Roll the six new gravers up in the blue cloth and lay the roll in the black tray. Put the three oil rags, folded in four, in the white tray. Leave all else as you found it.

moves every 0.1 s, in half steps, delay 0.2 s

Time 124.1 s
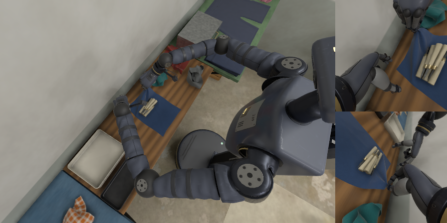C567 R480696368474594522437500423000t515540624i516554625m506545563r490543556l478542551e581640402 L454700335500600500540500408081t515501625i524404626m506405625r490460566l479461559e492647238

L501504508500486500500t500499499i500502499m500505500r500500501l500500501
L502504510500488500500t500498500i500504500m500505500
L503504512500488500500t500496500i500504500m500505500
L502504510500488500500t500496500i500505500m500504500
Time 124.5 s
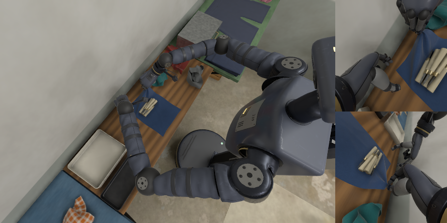C567 R480696368474594522437500423000t515540624i516554625m506545563r490543556l478542551e581640402 L455700337501600500549500413071t515496625i524409625m506411625r490459566l479461560e493648240

L501504508500488500500i500505500m500505500
L503506507500490500500t500497500i500505500m500504500
L503506507501490502500t500496500i500505500m500505500
L503506507500490500500i500505500m500504500
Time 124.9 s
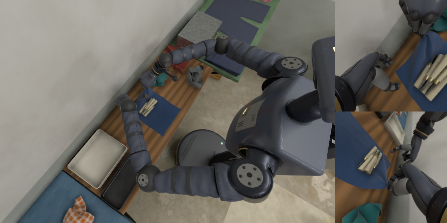C567 R480696368474594522437500423000t515540624i516554625m506545563r490543556l478542551e581640402 L455702339501600500557500418061t515493625i524416625m506417625r490459566l479461560e493649243

L503506507500492500500t500496500i500505500m500505500
L502508506500494500500t500496500i500505500e501498506
L503510503500494500500t500496500m500503500
L502514504498496501500t500496500
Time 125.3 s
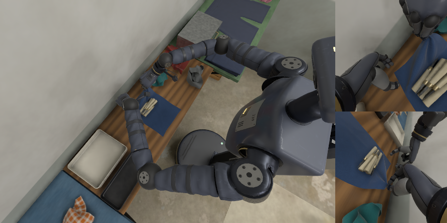C567 R480695368474594522437500423000t515540624i516554625m506545563r490543556l478542551e581640402 L456703341501600500562500422051t515488625i524422625m506422625r490459566l479461560e494650244

L504520505497498499500t500496500i500502500m500502500
L502524506499496498500t500499500
L502526504499496498500t500493499i500505499m500505499r500500498l500500498
L501522502497498499500t500498500i500501500m500501500r500501500l500500499
